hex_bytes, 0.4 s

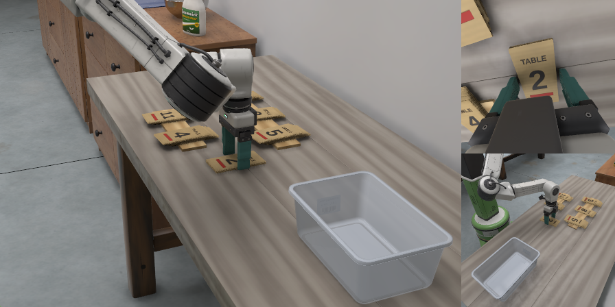R 15 682 1382, 0 100 0, 40 0 -92, 76. Base. Camera 1498, 0 44 90, 100 0 0

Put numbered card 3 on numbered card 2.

8117C275E800800800323800800800
